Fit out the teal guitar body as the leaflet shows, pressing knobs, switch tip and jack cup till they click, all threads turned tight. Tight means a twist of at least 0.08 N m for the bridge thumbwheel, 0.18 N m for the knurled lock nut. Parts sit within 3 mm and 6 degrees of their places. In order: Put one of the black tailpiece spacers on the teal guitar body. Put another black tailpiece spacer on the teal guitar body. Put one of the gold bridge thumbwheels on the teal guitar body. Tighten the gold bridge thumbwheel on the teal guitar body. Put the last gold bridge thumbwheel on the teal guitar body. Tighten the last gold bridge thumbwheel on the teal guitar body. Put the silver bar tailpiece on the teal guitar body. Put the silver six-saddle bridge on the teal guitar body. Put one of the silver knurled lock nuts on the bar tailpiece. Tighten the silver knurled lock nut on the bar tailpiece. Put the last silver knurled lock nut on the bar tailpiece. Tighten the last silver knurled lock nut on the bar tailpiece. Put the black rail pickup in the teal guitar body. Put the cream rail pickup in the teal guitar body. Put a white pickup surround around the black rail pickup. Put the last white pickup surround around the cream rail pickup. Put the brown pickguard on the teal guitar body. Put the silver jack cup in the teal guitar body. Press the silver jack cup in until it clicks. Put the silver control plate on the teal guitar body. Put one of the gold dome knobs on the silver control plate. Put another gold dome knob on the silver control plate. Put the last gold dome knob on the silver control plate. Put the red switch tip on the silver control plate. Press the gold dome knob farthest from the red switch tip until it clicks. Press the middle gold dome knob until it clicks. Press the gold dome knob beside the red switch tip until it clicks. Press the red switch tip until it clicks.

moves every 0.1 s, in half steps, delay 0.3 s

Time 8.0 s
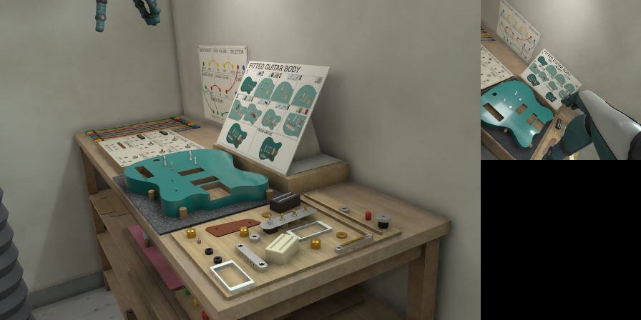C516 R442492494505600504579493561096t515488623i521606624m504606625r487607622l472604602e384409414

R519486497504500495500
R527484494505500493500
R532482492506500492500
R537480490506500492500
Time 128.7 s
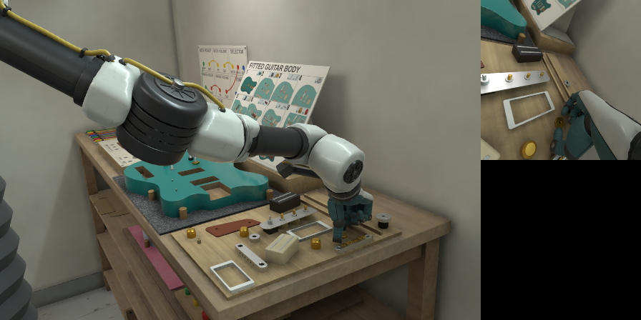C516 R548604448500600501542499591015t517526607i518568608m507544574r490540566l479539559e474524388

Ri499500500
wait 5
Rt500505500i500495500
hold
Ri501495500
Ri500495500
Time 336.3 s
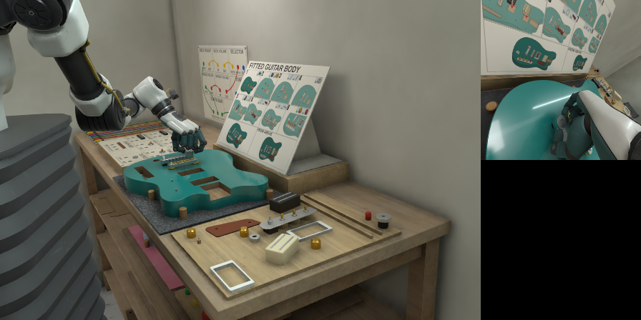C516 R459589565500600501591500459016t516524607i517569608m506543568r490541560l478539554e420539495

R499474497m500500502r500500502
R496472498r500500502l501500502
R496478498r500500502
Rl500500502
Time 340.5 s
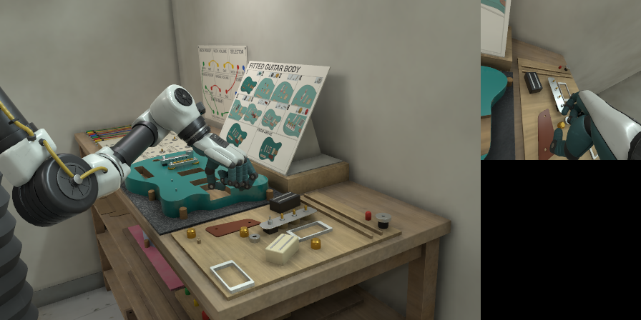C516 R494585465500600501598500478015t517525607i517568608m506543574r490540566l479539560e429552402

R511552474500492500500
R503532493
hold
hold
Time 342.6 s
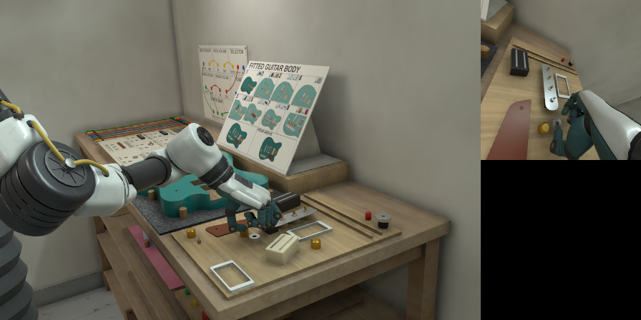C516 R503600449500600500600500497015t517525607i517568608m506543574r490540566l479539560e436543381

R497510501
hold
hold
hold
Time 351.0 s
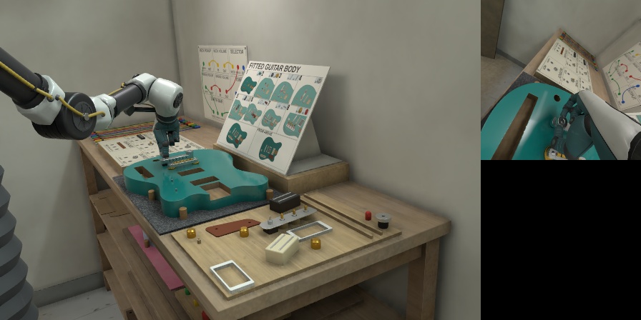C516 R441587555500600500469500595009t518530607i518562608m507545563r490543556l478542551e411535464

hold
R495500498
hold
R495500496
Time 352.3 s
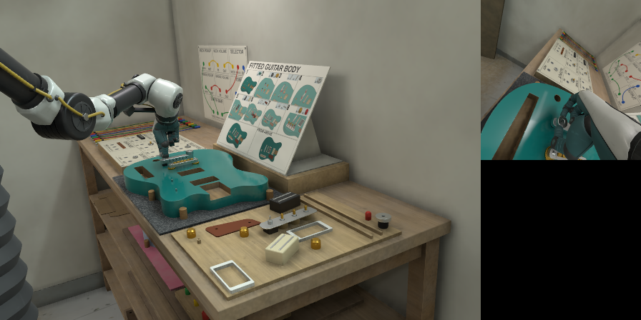C516 R441587555500600500469500595008t518530607i518562607m507545563r490543556l478542551e411535464

R497500497
hold
hold
hold
hold
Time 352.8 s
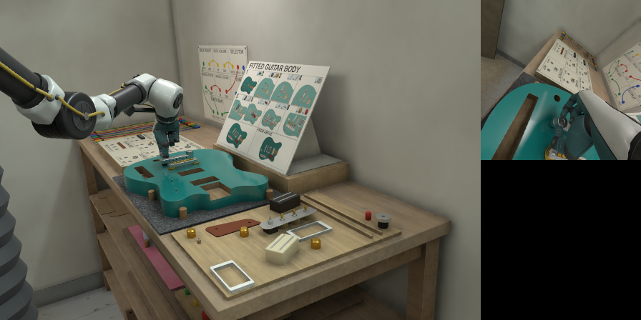C516 R441587555500600500469500595008t518530607i518562607m507545563r490543556l478542551e411535464

hold
R497498497
hold
R497496497
R496494500
hold
R497498501t499503498i501495498
hold
R498500499
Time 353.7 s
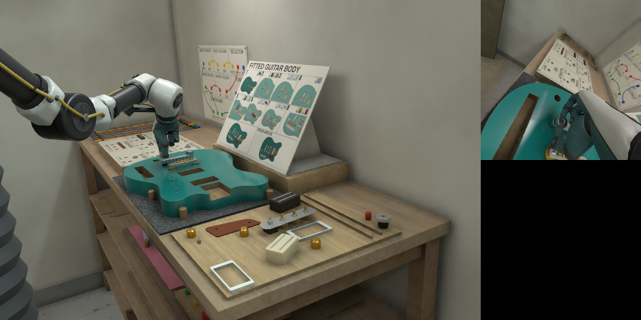C516 R441587555500600500469500595009t518530607i518562608m507545563r490543556l478542551e411535464

hold
R498500499
R499500502
R500496500
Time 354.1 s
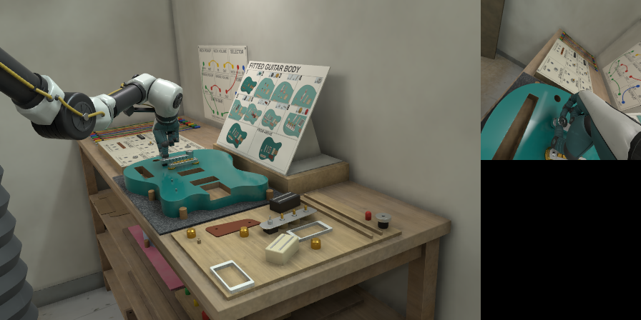C516 R441587555500600500469500595008t518531606i518562608m507545563r490543556l478542551e411535464

hold
R499496497
hold
R498500499
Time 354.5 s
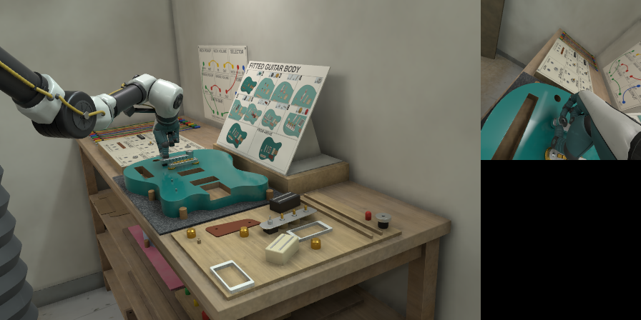C516 R441587555500600500469500595008t518531606i518563608m507545563r490543556l478542551e411534465

R498500499
R498500499
R498500499
R496502498
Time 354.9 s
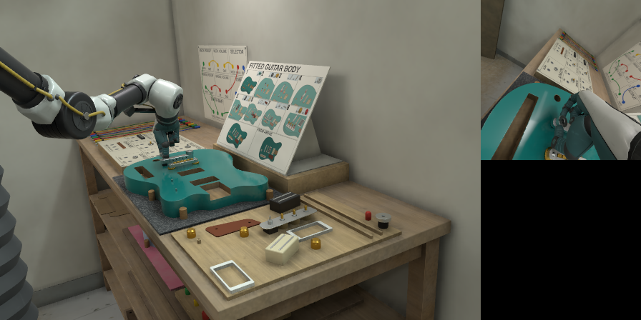C516 R441587555500600500469500595008t518531606i518563608m507545563r490543556l478542551e411534465

hold
R497500497
R496502498
hold
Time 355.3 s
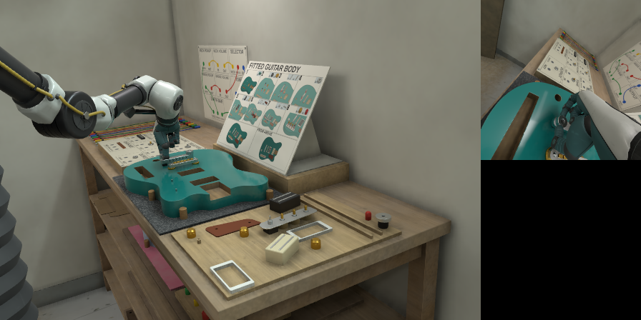C516 R441588555500600500469500595008t518530606i518563608m507545563r490543556l478542551e411534465

R497502497
hold
hold
hold
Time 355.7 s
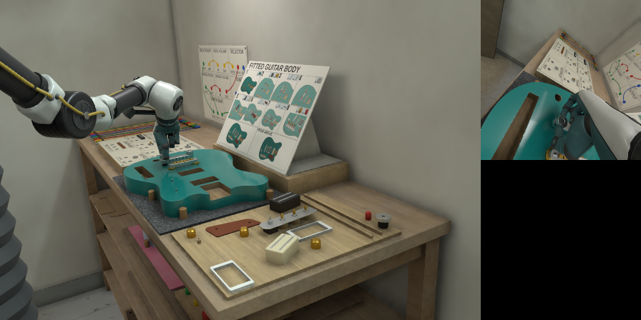C516 R441589555500600501469500595008t518531606i518563607m507545563r490543556l478542551e411534465

hold
hold
R498496499500500500500
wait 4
Rt500503499i500498499m500500501r500500501l500500501
Rt500498500i500504500m500500502r500499502
Rt499497500i501505500m500500503l500499502
Rt496498500i505503500r500499502
Rt491500500i509499500m500500502r500500502l501499502
Rt488503500i511496500m500500502r500500502
Rt491504500i507495500r500500502
Rt497505500i502495500m500500502l500500501
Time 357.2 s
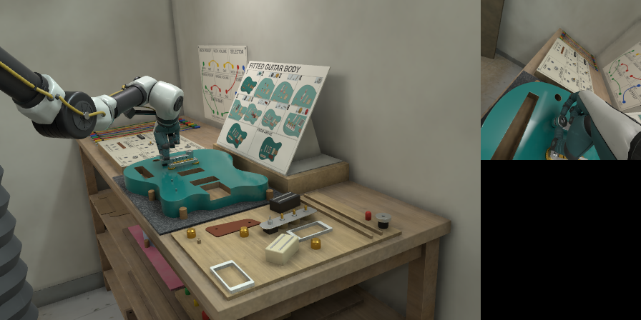C516 R441589556500600501469500595013t515528606i522567608m507545566r490542558l478541553e411534465

Rt502507499i497493499
Rt505508498i495492498r500500501l500500501
Rt505505499
Rt506504499i497496498
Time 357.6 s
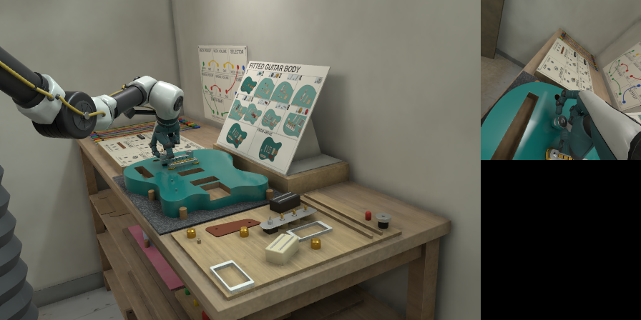C516 R441588556500600501469500595006t505532606i530562608m507545567r490542560l479541554e411534465

Rt506504498i496497497
Rt507504498m500500501
Rt508504497i495497497
Rt508503497i495496497r500500501
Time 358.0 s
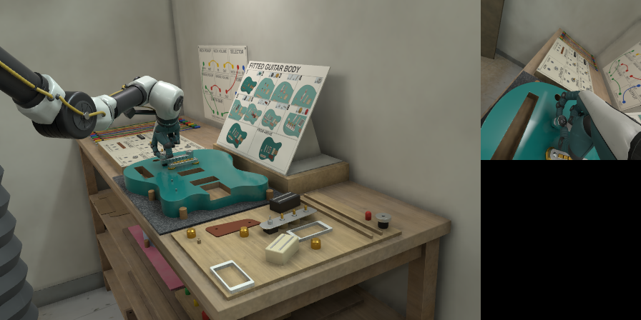C516 R441588556500600501469499595003t508534607i527559608m507545568r490542561l478541555e411534465

Rt508504497i494496497
Rt508504497l500500501
Ri498494498
Rt503498499i499500500
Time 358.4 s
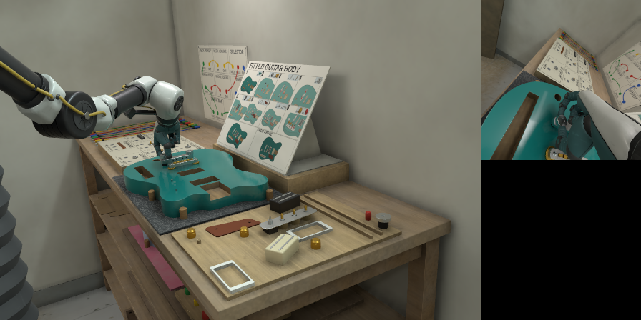C516 R441588555500600501469500595005t513533607i523562608m507545569r490542561l478541555e411534465

Rt502497499i499503500
Rt501497500i499504500
Rt497498500i502503500
Rt492500500i508501500
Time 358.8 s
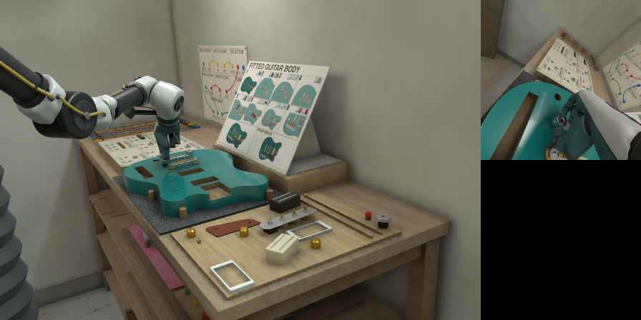C516 R441589555500600501469500595009t519530607i518563608m507545569r490542562l478541556e411534465

Rt488502500i512497500
Rt488503500i511496500
Rt493504499i505495499
Rt500506499i499493498
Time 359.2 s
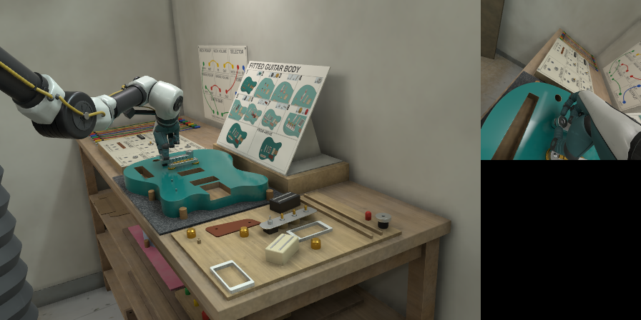C516 R441588556500600501469499595013t516528606i520567608m507545569r490542562l478541556e411534465

Rt505508499i496492498
Rt506507499i495493498
Rt505505499
R496498498t505504498i496496498
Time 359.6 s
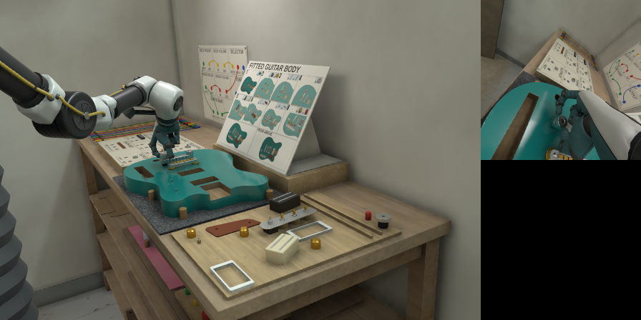C516 R441589556500600501469500595004t506533606i529560607m507545569r490542562l478541556e411534465

Rt506503498i496496498
Rt507503498i495497498
Rt508503498i495497498
Rt509503497i495496497
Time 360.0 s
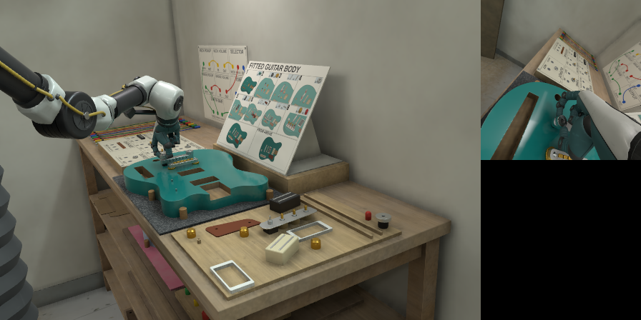C516 R441588555500600501469499595003t508534606i527559608m507545569r490542562l478541556e411534465

Rt508504497i495495497
Rt507504497
Rt504498500i498499500
Rt502498500i499502500
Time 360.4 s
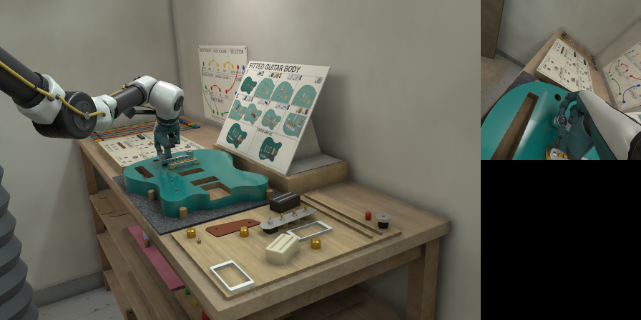C516 R441588555500600501469499595006t513533607i522562608m507545569r490542562l478541556e411534465

Rt502497499i500504499
Rt500498499i501504499
Rt494499499i505502500
Rt489501500i510498500
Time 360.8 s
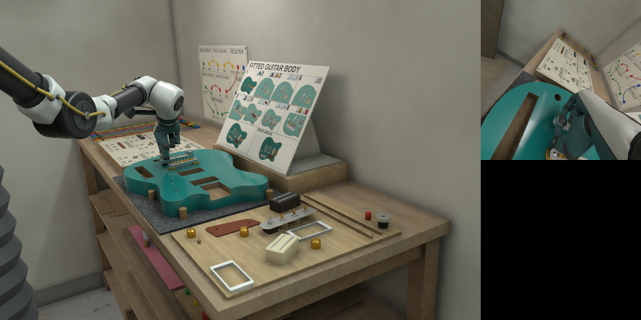C516 R441588555500600501469499595009t519530607i518564608m507545569r490542562l478541556e411534465

Rt487502500i512496500
Rt491504500i508495500
Rt497506500i501494500
Rt503508499i497492499
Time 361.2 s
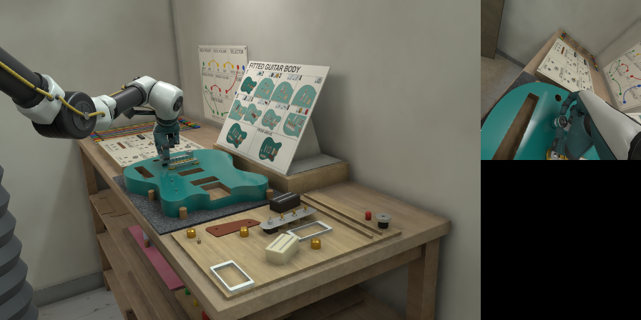C516 R441589556500600501469500595012t514529606i523567608m507545569r490542562l478541556e411534465

Rt505508499i495492498
Rt505505499
Rt505504498i496496498
Rt506503498i496497498
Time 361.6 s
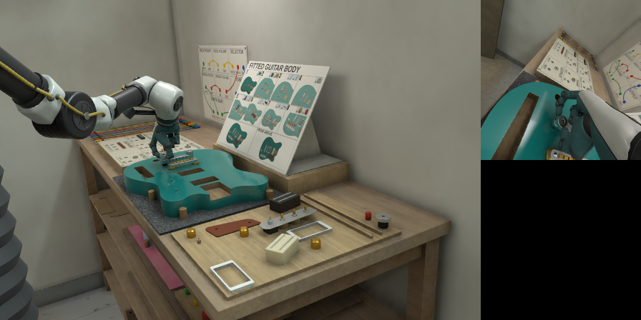C516 R441589555500600501469500595003t506534606i529559607m507545569r490542562l478541556e411534465

Rt507503497i495497497
Rt508503497i495497497
Rt508503497i495496497
Rt508504497i495495497
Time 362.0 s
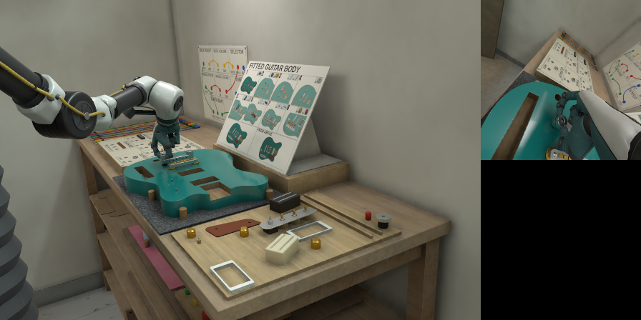C516 R441589555500600501469500595003t508534607i527559608m507545569r490542562l478541556e411534465

Rt507504497
Rt506504497
Rt503498499i499501499
Rt502497500i499504500
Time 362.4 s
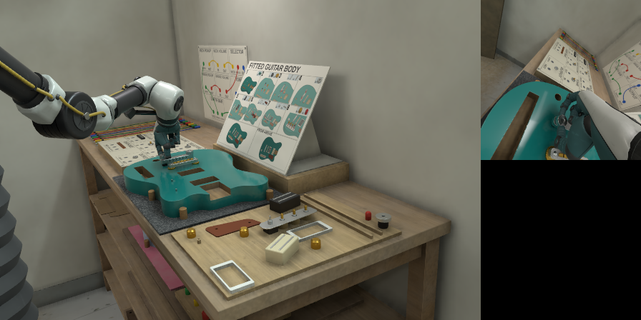C516 R441589555500600501469500595006t515533607i521563608m507545569r490542562l478541556e411534465

Rt501497500
Rt496498500i503503500
Rt491500500i509500500
Rt487502500i512497500
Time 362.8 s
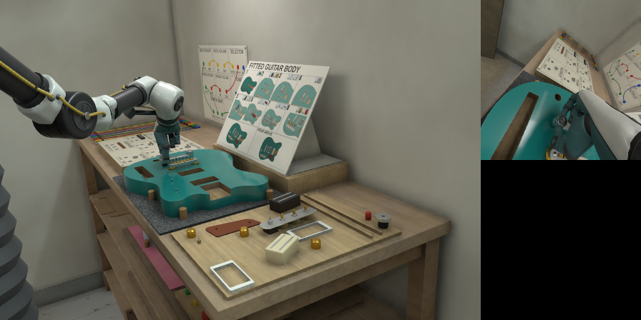C516 R441589555500600501469500595010t519530606i518564608m507545569r490542562l478541556e411534465

Rt489503500i510495500
Rt495505499i504494499
Rt501507499i498493499
Rt505508498i495492498
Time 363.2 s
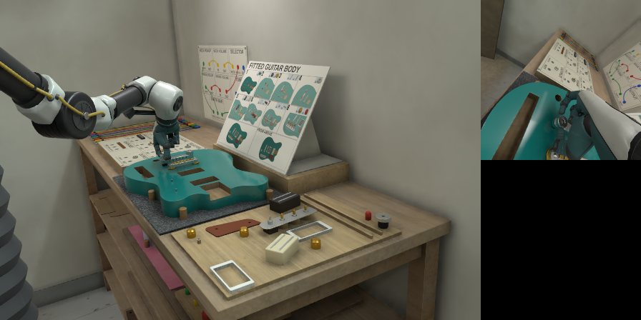C516 R441589555500600501469500595012t511528607i526566608m507545569r490542562l478541556e411534465

Rt506506499
Ri497496498
Rt505504498i496496498
Rt506503498i495497498
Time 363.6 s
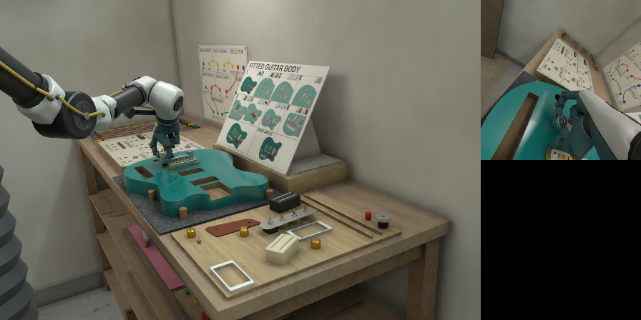C516 R441589555500600501469500595002t507534606i528559607m507545569r490542562l478541556e411534465

Rt508503498i495497498
Rt508503497i495497497
Rt508504497i495496497
Rt508504497i496495497
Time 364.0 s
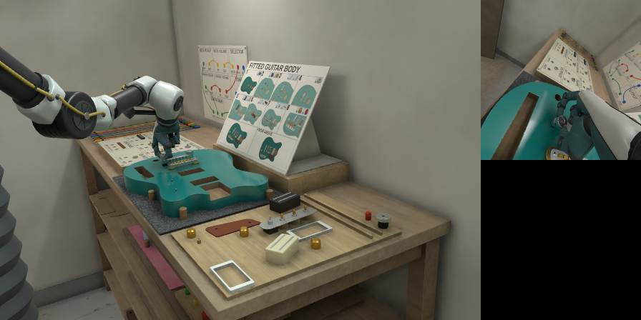C516 R441588555500600501469500595004t509534607i525560608m507545569r490542562l478541556e411534465

hold
Rt503498500i498500500
Rt502497499i498503500
Rt502496499i499504500
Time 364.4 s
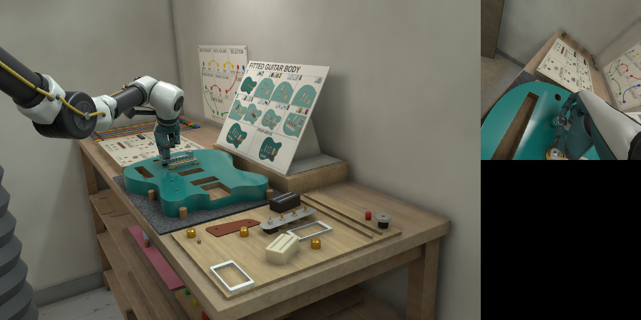C516 R441589555500600501469500595007t517532607i519563608m507545569r490542562l478541556e411534465

Rt499498499i502503499
Rt493500500i507501500
Rt488502500i511498500
Rt487503500i511496500
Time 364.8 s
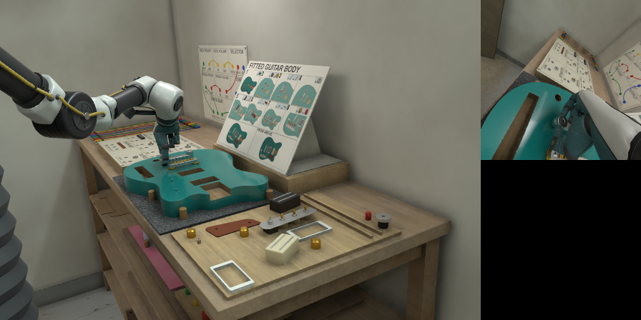C516 R441589556500600501469499595013t519528606i518567608m507545569r490542562l478541556e411534465

Rt492504500i506495500
Rt499506500i500493499
Rt504508499i496492498
Rt505508498i495492497
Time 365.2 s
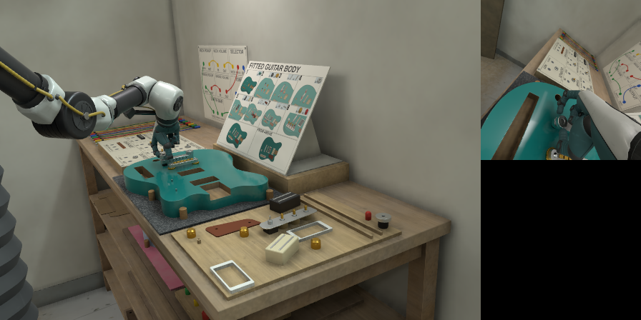C516 R441589555500600501469499595009t506530606i530564608m507545569r490542562l478541556e411534465

Rt506505498i497495498
Ri497496498
Rt507503498i496497498
Rt507503498i495497498
